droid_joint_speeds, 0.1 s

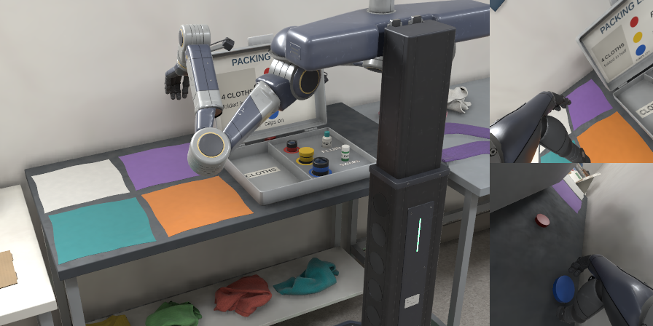R joints 5 71 -65 8 103 -63 -95, 690 -107 28, 15 -1 -99, 18 98 1, 68, tips 15 5 124, 24 88 125, 7 88 125, -10 40 66, -21 39 59. L joints 103 71 -50 121 85 -97 8, 329 401 293, 0 0 -100, -100 0 0, 96, tips 15 12 123, 21 -106 124, 4 -106 125, -13 -107 122, -28 -104 102. Torso joints 636. Base. Camera -1224 949 924, 81 -37 -45, -43 -90 -3

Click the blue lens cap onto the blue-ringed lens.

[-0.02, 0.00, 0.02, -0.06, 0.01, 0.00, -0.05, 0.29, 0.000, 0.000, 0.000, 0.000, 0.000, 0.000, 0.000, 0.000, 0.000, 0.000, 0.000, 0.000, 0.000, 0.000, 0.000, 0.00, 0.00, 0.00, 0.00, 0.00, 0.00, 0.00, 0.00, 0.000, 0.000, 0.000, 0.000, 0.000, 0.000, 0.000, 0.000, 0.000, 0.000, 0.000, 0.000, 0.000, 0.000, 0.000, 0.000, 0.000, 0.000, 0.00]
